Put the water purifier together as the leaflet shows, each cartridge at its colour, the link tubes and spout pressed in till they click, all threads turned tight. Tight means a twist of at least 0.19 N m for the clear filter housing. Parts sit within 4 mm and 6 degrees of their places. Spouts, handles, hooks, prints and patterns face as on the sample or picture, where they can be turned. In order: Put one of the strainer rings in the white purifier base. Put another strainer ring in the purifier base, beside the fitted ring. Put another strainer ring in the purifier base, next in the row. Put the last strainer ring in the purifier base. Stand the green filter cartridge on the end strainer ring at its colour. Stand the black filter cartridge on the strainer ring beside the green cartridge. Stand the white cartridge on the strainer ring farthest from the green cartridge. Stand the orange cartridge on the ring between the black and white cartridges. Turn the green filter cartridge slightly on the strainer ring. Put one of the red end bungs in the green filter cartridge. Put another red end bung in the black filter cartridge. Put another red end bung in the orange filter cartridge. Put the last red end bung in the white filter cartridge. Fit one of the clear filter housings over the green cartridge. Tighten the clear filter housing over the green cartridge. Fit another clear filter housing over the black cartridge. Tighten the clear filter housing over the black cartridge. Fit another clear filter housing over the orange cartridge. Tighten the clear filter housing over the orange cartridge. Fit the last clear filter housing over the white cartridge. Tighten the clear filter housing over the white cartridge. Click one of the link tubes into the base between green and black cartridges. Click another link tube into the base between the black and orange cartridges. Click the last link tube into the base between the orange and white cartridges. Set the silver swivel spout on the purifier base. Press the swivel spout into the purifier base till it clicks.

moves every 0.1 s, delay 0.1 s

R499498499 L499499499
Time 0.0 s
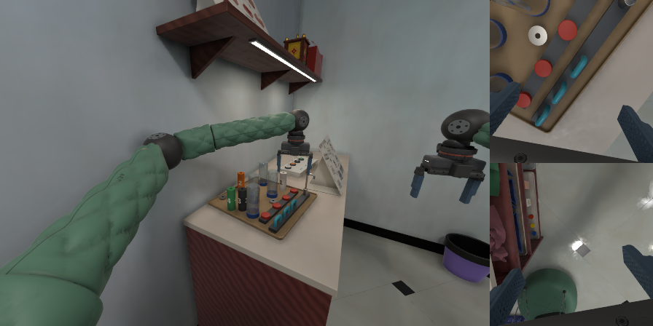C519 R645569366500600500595500470110e682531246 L550569424500600500596500470110e433533377 E517518

L499498499 B500498500
B501494502
B502489504
B502483505
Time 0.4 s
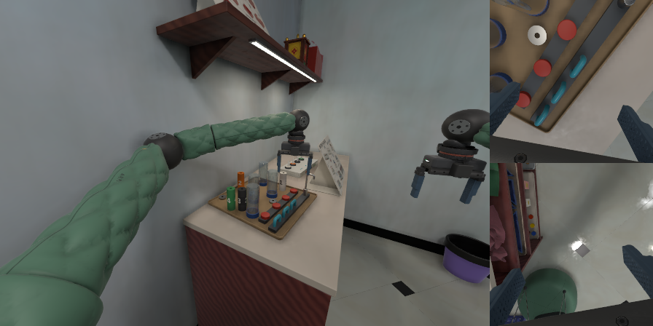C519 R646569366500600500595500470110e683531245 L551569424500600500596500470110e434533377 E517518

B502476506
B503470509
B505466510
B505461511
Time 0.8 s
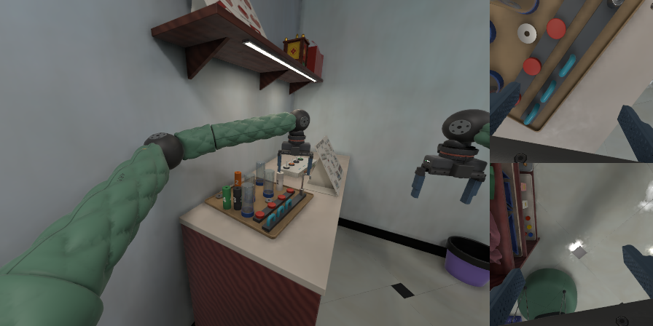C519 R646569366500600500595500470110e683531246 L551569424500600500595500470110e434533377 E517518

B506456513
B506451514
B506449514
B507447515
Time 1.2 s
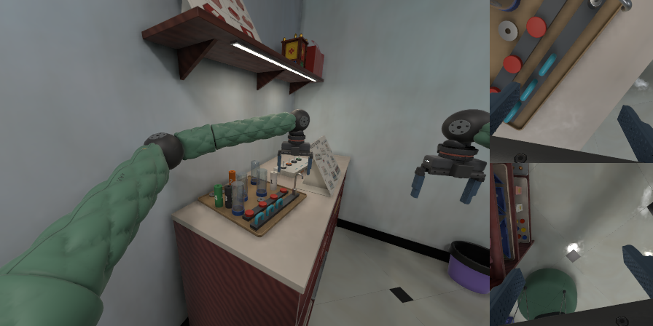C519 R646569366500600500595500470110e683531245 L551569424500600500595500470110e434533377 E517518

B508444516
B508442517
B507440518
B507440517
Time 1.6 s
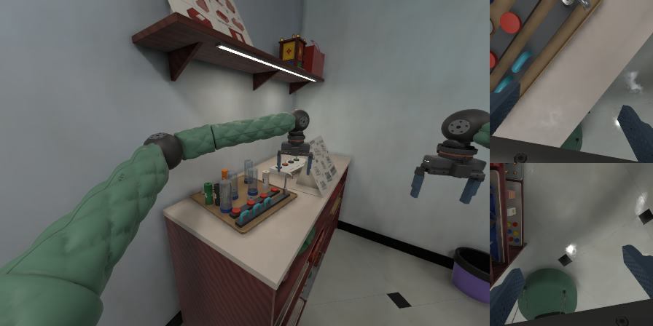C519 R646569366500600500595500470110e682531245 L550570424500600500595500470110e434533377 E517518

B508439517
B508441517
B508441517
B508442517
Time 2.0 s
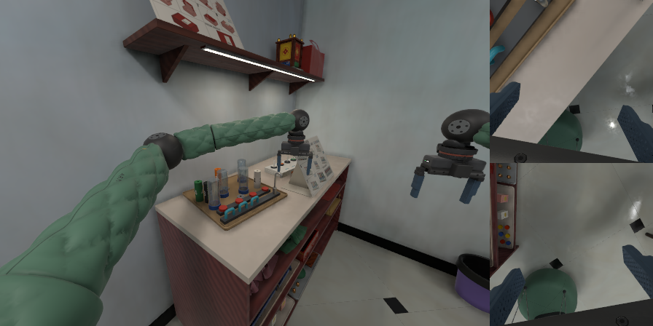C519 R645569366500600500595500470110e682531246 L550569424500600500596500470110e433533377 E517518

B507445516
B507449515
B506452514
B506455513
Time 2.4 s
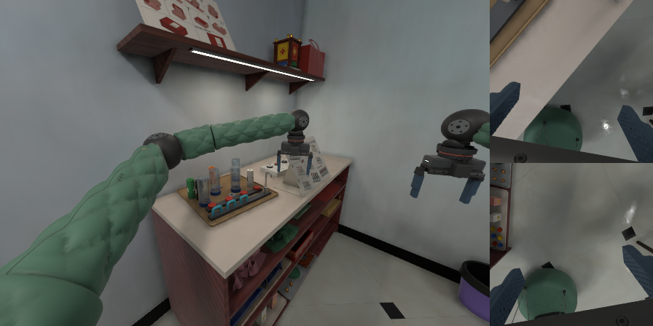C519 R645569366500600500595500470110e682531246 L550569424500600500596500470110e433533377 E517518

B505461511
B504465510
B503470509
B503475507
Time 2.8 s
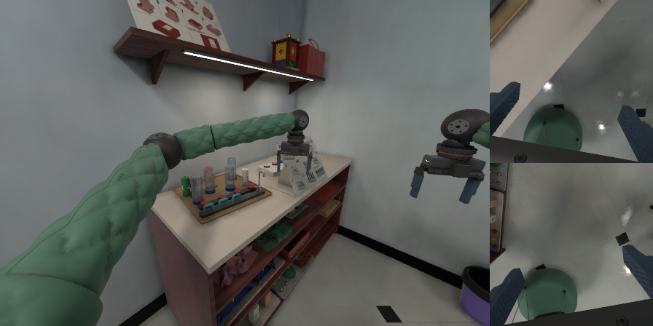C519 R645569366500600500595500470110e682531246 L550569424500600500596500470110e433533377 E517518

B503481506
B502487504
B501493502
hold
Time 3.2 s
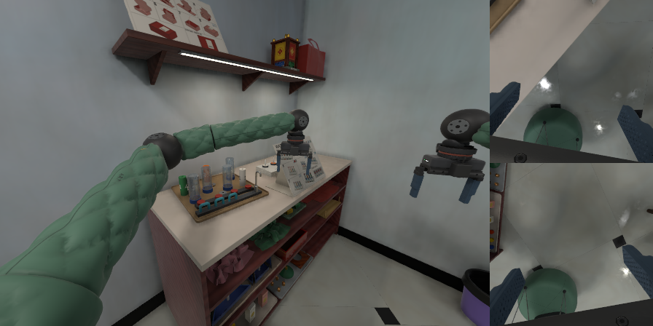C519 R645569366500600500595500470110e682531246 L550570424500600500596500470110e432533377 E517518

hold
hold
hold
hold
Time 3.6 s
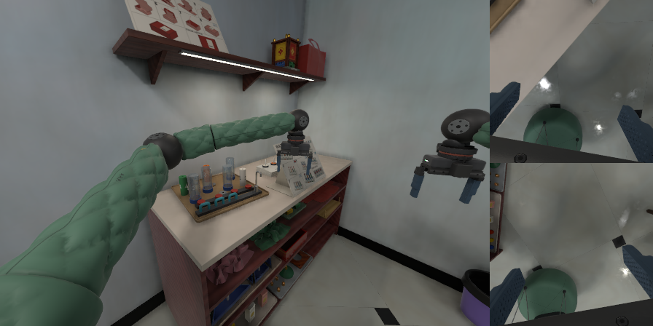C519 R646569366500600500595500470110e683531246 L550569424500600500596500470110e434533377 E517518

R499498499 L499498499
R498495499e498498507 L498495499e507501501
R498491499e498495507 L498492499e507498501
R498488499e499492507 L498489499e508495502
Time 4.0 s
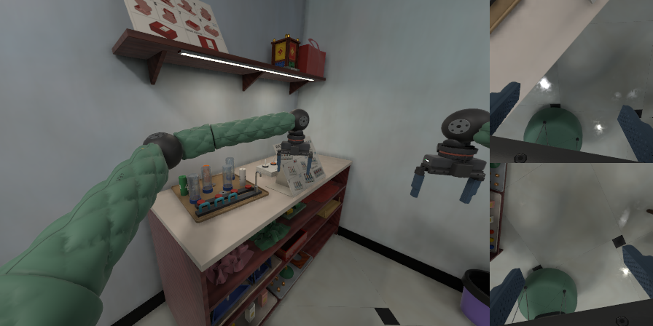C519 R645568366500600500595500470110e682530245 L550569424500600500596500470110e433532377 E517518

R499485499e499489508 L499486499e508492502
R499482499e498485507 L499483499e508488501
R499480499e498484507 L499480499e508487501
R499477500e498482508 L499476499e508484501
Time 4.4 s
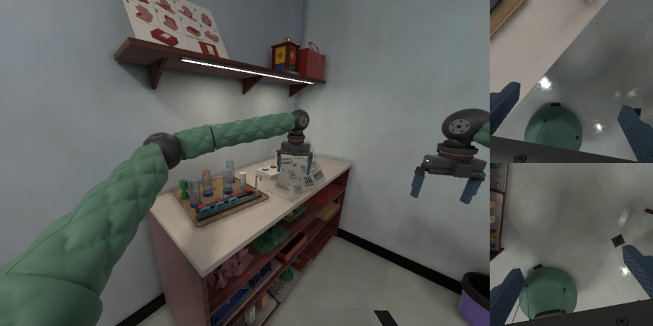C519 R645568366500600500595500470110e682530245 L550569424500600500596500470110e433532377 E517518

R498473500e498479508 L499473499e509481501
R498474499e498480508 L498475499e509483501
R498477499e498482508 L498478499e508485501
R499479499e498482508 L499479500e508485501
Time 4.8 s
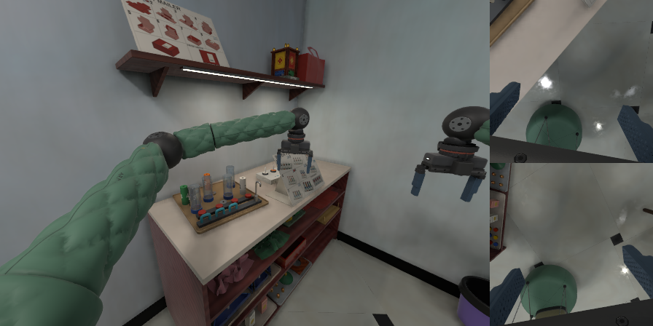C519 R645567366500600500595500470110e682530245 L550567424500600500595500470110e433532377 E517518

R499480499e498483508 L499480500e509486502
R499478499e498482508 L499479499e508485502
R498478499e498481508 L499478499e508484501
R498478499e498482508 L498479499e508484501
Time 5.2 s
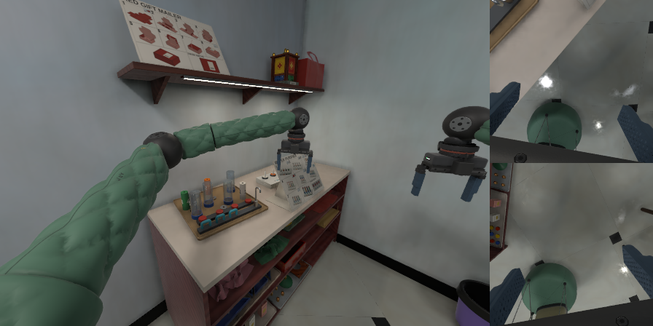C519 R645567365500600500595500470110e682530245 L550567424500600500596500470110e433532377 E517518

R498480499e498484508 L498481499e508486502
R499479500e498482508 L499479499e509485502
R499478500e498481508 L499479499e509484502
R499477499e498480508 L498478499e509483501
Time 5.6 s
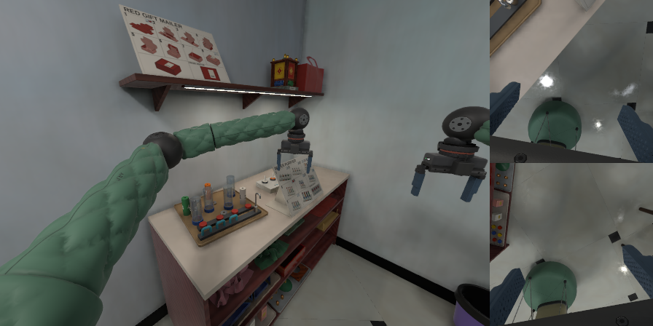C519 R645567366500600500595500470110e682530245 L550568423500600500595500470110e433532377 E517518

R498477498e498481508 L498477499e509484501
R498478499e498482508 L499478499e509485502
R498479499e498482508 L499479499e509485502
R499479499e498481508 L499479499e509484502
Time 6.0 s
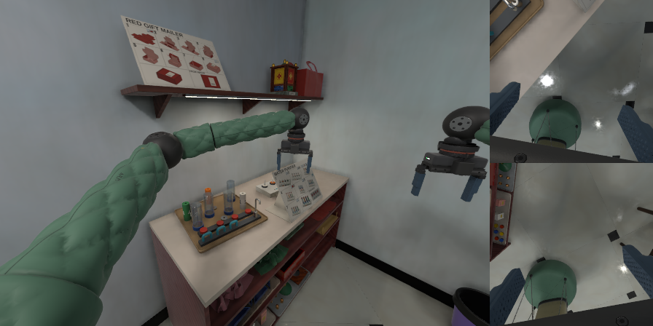C519 R645567365500600500595500470110e682530245 L550568423500600500596500470110e433532376 E517518

R499477499e498481508 L498478499e509483501
R499476499e498481509 L498477499e509483501
R498477499e498481509 L498477499e509484502
R498476499e498480509 L498477499e510483502
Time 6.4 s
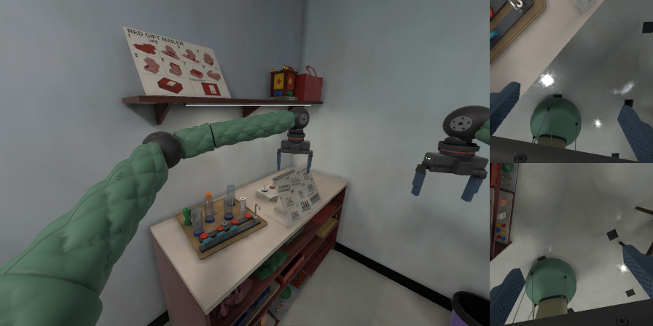C519 R645567365500600500595500470110e682530245 L550568423500600500596500470110e433532376 E517518

R498477499e498480509 L499477499e509483501
R498478499e498480509 L499479499e510484502
R499477499e498479509 L499477499e510483502
R499476499e498478509 L498476499e509481501
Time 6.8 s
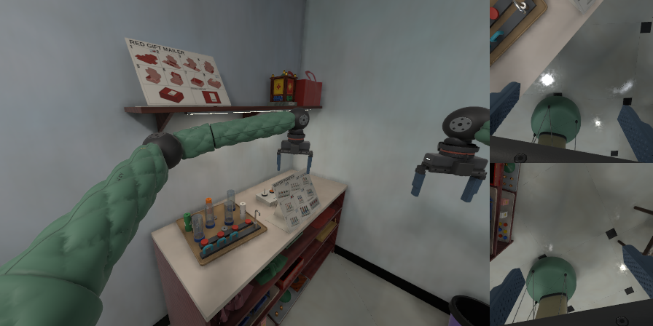C519 R645568365500600500595500470110e682530245 L550568423500600500596500470110e433532376 E517518

R498476499e498479509 L498475499e509481501
R498473499e497479509 L498474499e510481501
R498478499e498482509 L498479498e510485501
R498479499e498482509 L499479499e510485502
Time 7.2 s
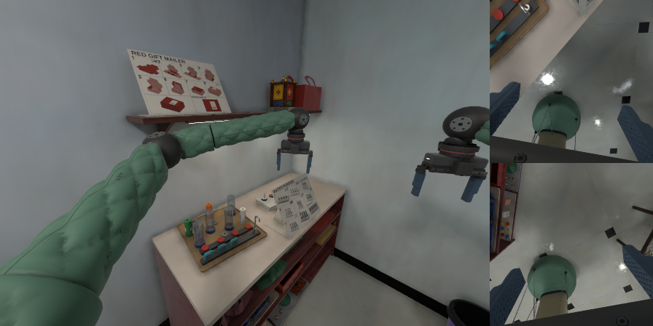C519 R645567365500600500595500470110e682530244 L550567423500600500595500470110e433532376 E517518

R498478499e498481509 L499478499e510484502
R499475500e497479509 L499476499e510482501
R499478499e497481509 L498479499e510485501
R498481499e498484509 L498482499e510488502
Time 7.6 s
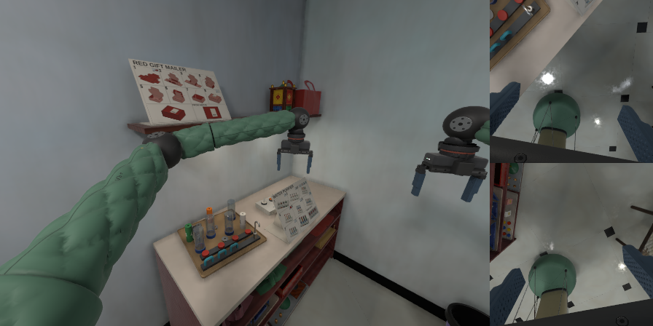C519 R645567365500600500595500470110e682530244 L550567423500600500595500470110e433531376 E517518

R498480499e498483510 L498480499e510486502
R498478499e498481509 L498477499e510483502
R498476499e498479509 L498476499e510482501
R498475499e497479509 L498476498e510482501
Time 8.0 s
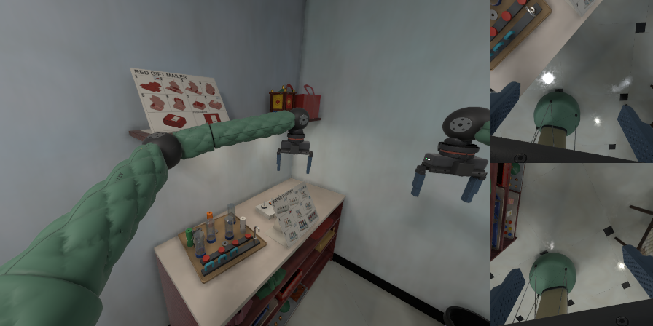C519 R645568365500600500595500470110e682530244 L550568423500600500596500470110e432532376 E517518

R498478498e497482510 L498479498e511485502
R498480499e498483510 L498481499e511486502
R498484499e498482509 L499484499e510487502
R498487499e498486509 L499487499e510490502
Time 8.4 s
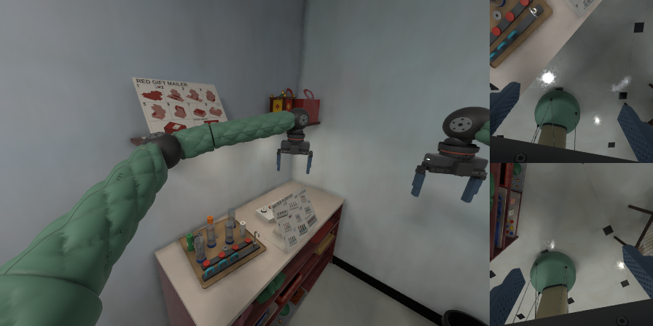C519 R645568365500600500595500470110e682530244 L550569423500600500596500470110e432532376 E517518

R499490499e498492509 L498490499e510495502
R499493499e498497510 L498493499e510499501
hold
hold
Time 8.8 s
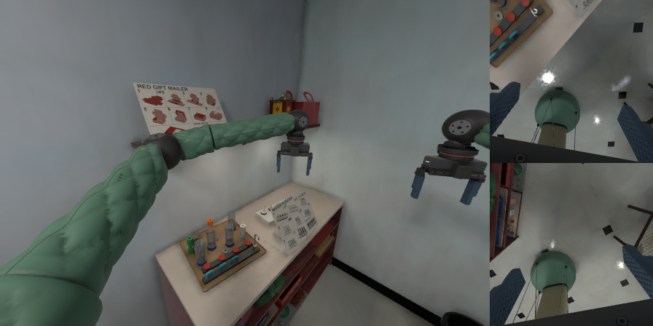C519 R645569365500600500595500470110e682531244 L550570423500600500596500470110e432533376 E517518

R498507487 L485503494
R498518474 L472509488499501500500
R497526463 L460513483498501500500
R497531457e510519472 L453515479498501500500
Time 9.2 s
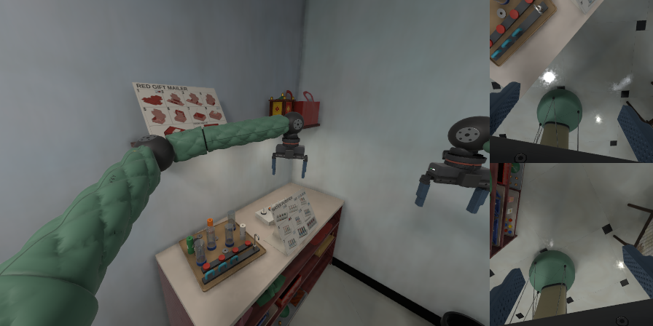C519 R645577355500600500595500470110e685536235 L540574418500600499595500469110e421536375 E517518

R498533456e509519470 L451517479498502501500e461514496
R498533456e508520470 L452518480498502501500e463513494
R499535456e507521469 L453519480498502501500e462514492
R500535457e505521468 L453519481498501501500e462516491
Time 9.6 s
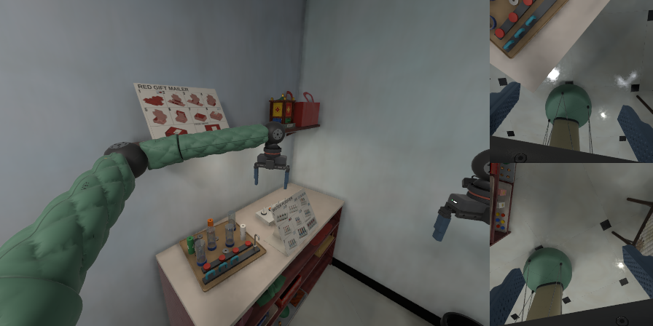C518 R645592337500600500595500470110e690545218 L520582410499600497594500467110e400541372 E517518

R500534457e504520468 L453518481498501501500e463515489
R499535456e502521466 L451519480498502501500e460515487
R498533456e501519466 L451518479498502500500e462514485
R498533456 L451518479497501500500e464514484
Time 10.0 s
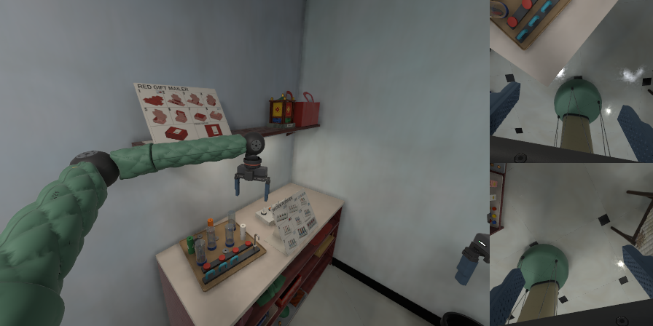C518 R645608319500600500595500470110e691554200 L500590402498600495594500465110e380546365 E517518

R498534456 L451518480497501501500
R499535455 L451518480498502501500
R499534456 L453518480498502501500
R499535456 L452519480
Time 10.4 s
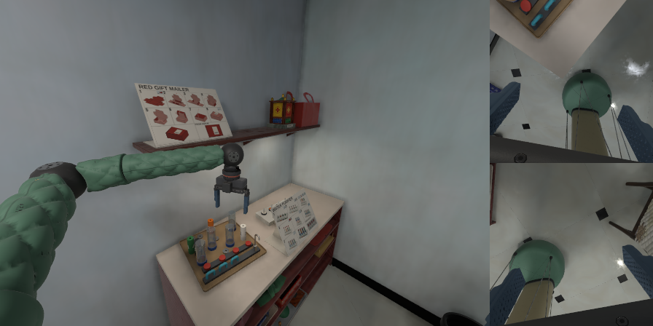C518 R646624300500600500596500470110e689563181 L480599394497600492593500462110e363552356 E517518

R499535456 L451519480498501501500e466509474
R499533458 L452518480498502501500
R499528463 L452518480498502501500
R499521472 L454517481498501501500
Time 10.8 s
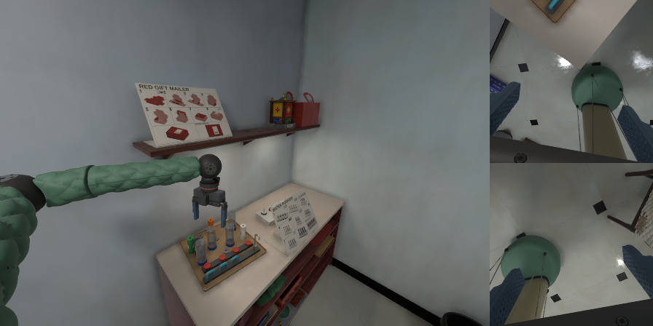C518 R646638283500600500595500470110e684569163 L460607386495599489592500460110e346556342 E517518

R499511485 L460515484498501501500
R499503495 L469512488
L483506494
L495502497
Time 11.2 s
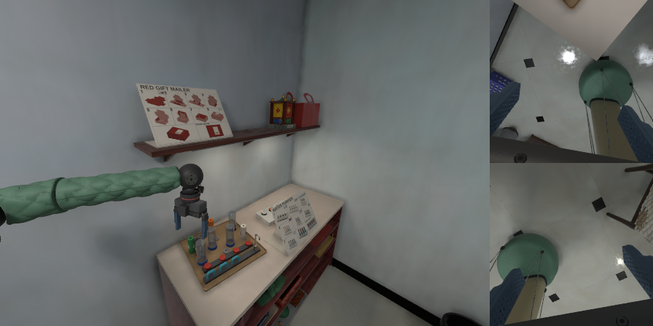C518 R646641280500600500595500470110e683570160 L447613381495599488591500459110e337560332 E517518

hold
hold
L499498498
hold
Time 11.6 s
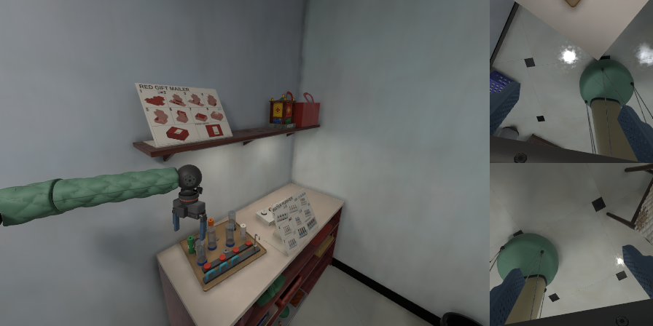C518 R646641279500600500595500470110e682570159 L447613381494599488591500459110e336559332 E517518

R498497498 L498498498
R498496498 L497497498
R498497498
hold
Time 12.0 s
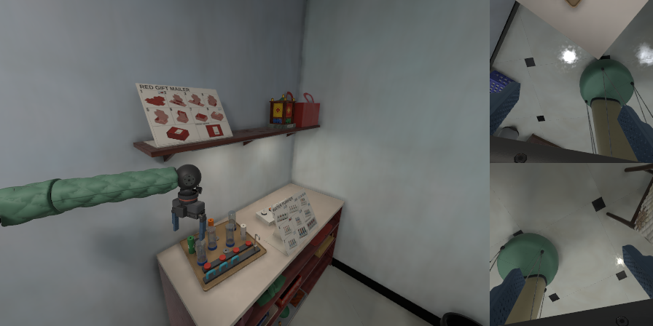C518 R646641279500600500595500470110e682570159 L446612381494599488591500459110e336559332 E517518

hold
hold
B501499500
B503496502
B506493505
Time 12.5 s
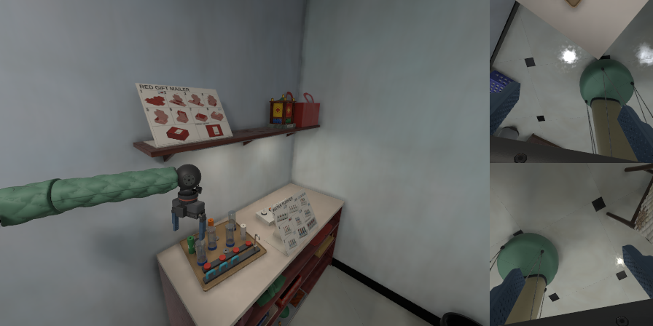C518 R646641279500600500595500470110e683570159 L447612381494599488591500459110e337559332 E517518

B509490508
B512486510
B515482513
B518478516
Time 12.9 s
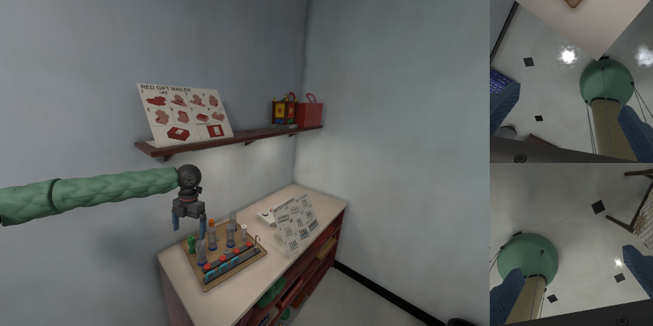C518 R646640279500600500595500470110e685570161 L447612381494599488591500459110e338560332 E517518

B521475518
B524472520
B527470522
B530465525
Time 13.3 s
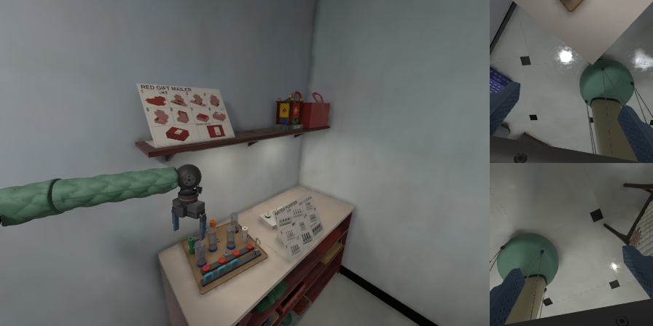C518 R646641279500600500595500470110e686570162 L447612381494599488591500459110e338560332 E517518

B532463527
B534461529
B537458531
B539456532
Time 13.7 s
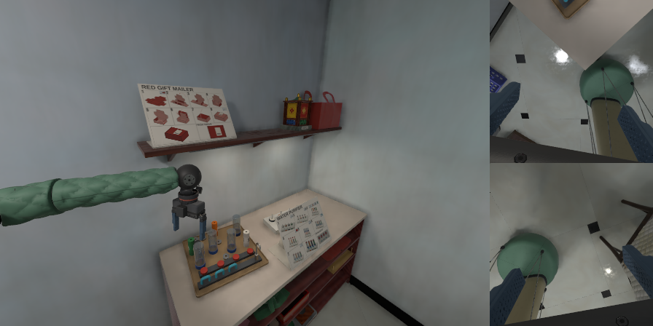C518 R646641279500600500595500470110e686570163 L447612381494599488591500459110e338560331 E517518

B540454534
B543452536
B543451536
B546449537
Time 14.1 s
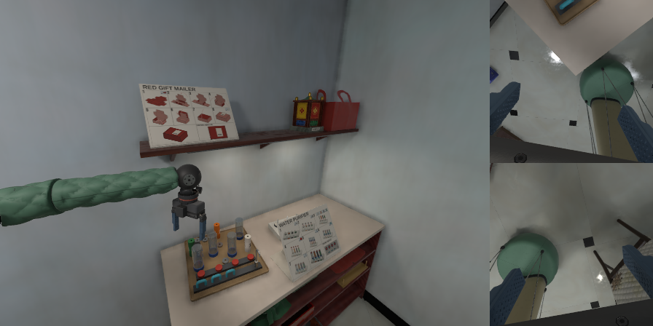C518 R646641279500600500595500470110e687570164 L447612381494599488591500459110e338560331 E517518

B546449538
B547447539
B548446540
B549445540
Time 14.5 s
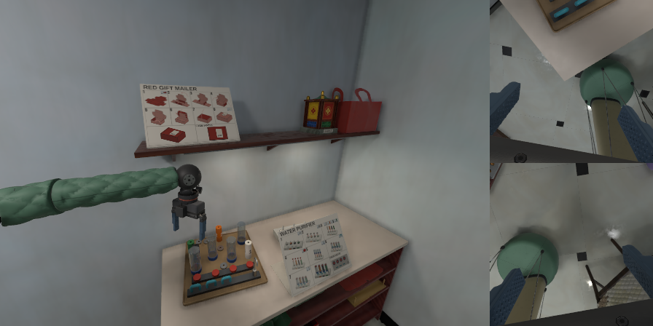C518 R646641279500600500595500470110e687570164 L447612381494599488591500459110e338559331 E517518

B549445540
B548446540
B548446540
B548447540
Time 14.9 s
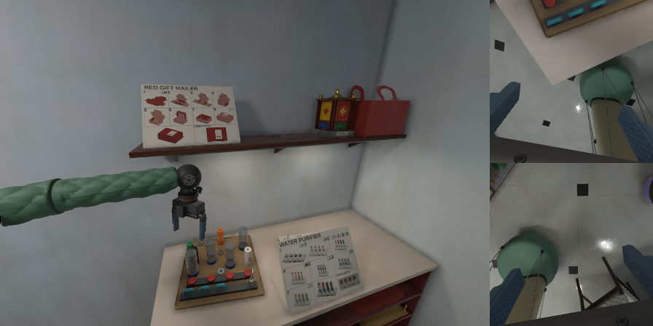C518 R646641279500600500595500470110e686570164 L446612381494599488591500459110e337559331 E517518

B547448539
B546448538
B545449538
B544451536
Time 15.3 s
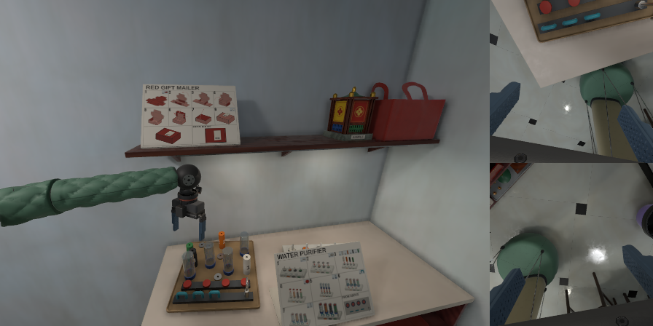C518 R646641279500600500595500470110e686570163 L446612381494599488591500459110e337559331 E517518

B543452536
B541454534
B538456532
B536458530
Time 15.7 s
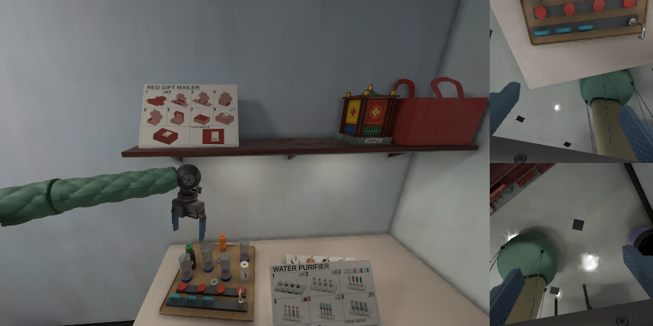C518 R645641279500600500595500470110e686570162 L446612381494599488591500459110e337559331 E517518

B533462528
B532465526
B529467524
B526470522
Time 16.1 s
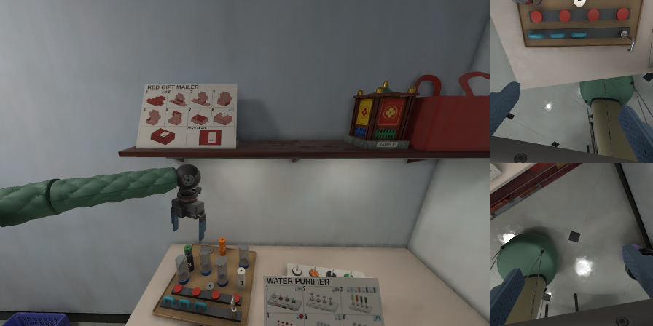C518 R645641279500600500595500470110e684570161 L446612380494599488591500459110e336559331 E517518

B523473520
B520476517
B518479515
B515483513
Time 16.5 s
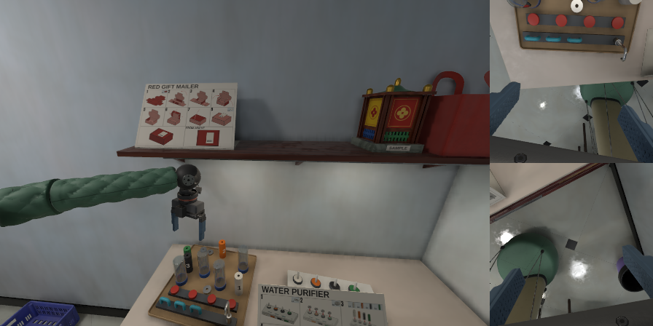C518 R645641279500600500595500470110e683570160 L446612380494599488591500459110e336559331 E517518

B512487510
B508490507
B505494504
hold
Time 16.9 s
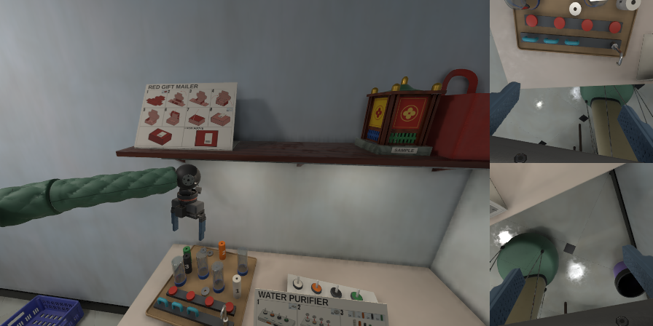C518 R645641279500600500595500470110e682570158 L446612380494599488591500459110e335559331 E517518

hold
hold
hold
hold
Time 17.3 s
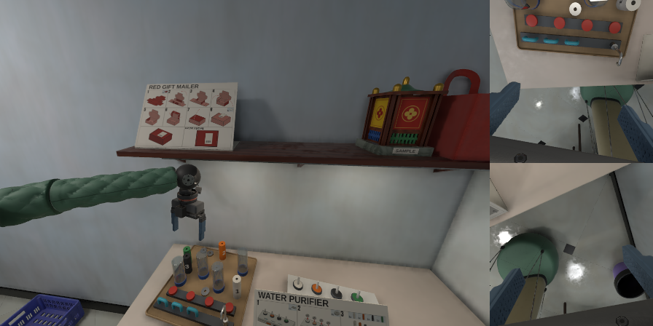C518 R646640279500600500595500470110e682570159 L446612380494599488591500459110e336559332 E517518

hold
E497509
E488533
E477564
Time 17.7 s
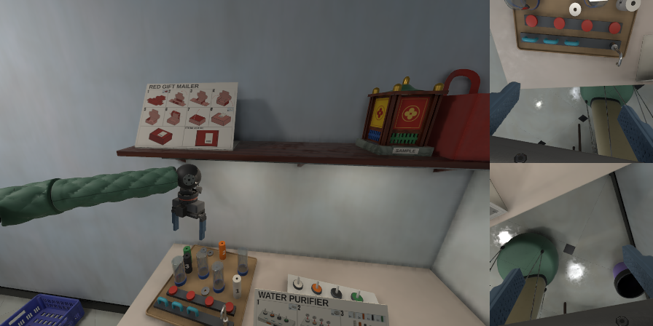C519 R645640280500600500596500471110e682570160 L446612380494599488592500460110e335559330 E517519

E468590
E465599
E470585
E481554
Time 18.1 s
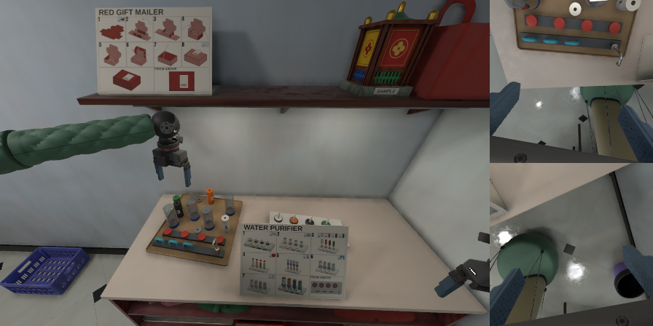C540 R637632300500600500599500483110e690561186 L426603374496599487596500472110e323550311 E510539

hold
hold
hold
hold
